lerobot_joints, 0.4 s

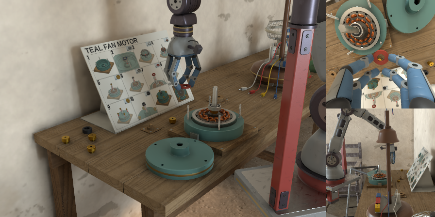R joints -34 16 112 0 52 -74, 712 269 167, 1 1 -100, -30 95 1, 31, tips 19 -22 147, 18 25 147, -18 10 144, -18 -11 144. Torso joints 298. Base. Camera -348 608 530, 90 -23 -38, -26 -97 0
{"j1.pos": -34.0, "j2.pos": 15.9, "j3.pos": 111.5, "j4.pos": 0.2, "j5.pos": 51.8, "j6.pos": -73.9, "grip.pos": 25, "thumb_x.pos": 18.5, "thumb_y.pos": -22.2, "thumb_z.pos": 147.0, "index_x.pos": 18.4, "index_y.pos": 24.7, "index_z.pos": 147.4, "middle_x.pos": -18.4, "middle_y.pos": 10.4, "middle_z.pos": 144.0, "ring_x.pos": -18.4, "ring_y.pos": -10.7, "ring_z.pos": 144.0, "t1.pos": 297.9, "forward.pos": 0.0, "left.pos": 0.0, "turn_left.pos": 0.0}

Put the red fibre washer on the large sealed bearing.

{"j1.pos": -27.7, "j2.pos": 5.7, "j3.pos": 121.0, "j4.pos": 0.1, "j5.pos": 53.2, "j6.pos": -81.0, "grip.pos": 13, "thumb_x.pos": 18.5, "thumb_y.pos": -13.8, "thumb_z.pos": 144.4, "index_x.pos": 18.4, "index_y.pos": 12.2, "index_z.pos": 144.2, "middle_x.pos": -18.4, "middle_y.pos": 10.0, "middle_z.pos": 143.8, "ring_x.pos": -18.4, "ring_y.pos": -10.4, "ring_z.pos": 143.8, "t1.pos": 297.9, "forward.pos": 0.0, "left.pos": 0.0, "turn_left.pos": 0.0}
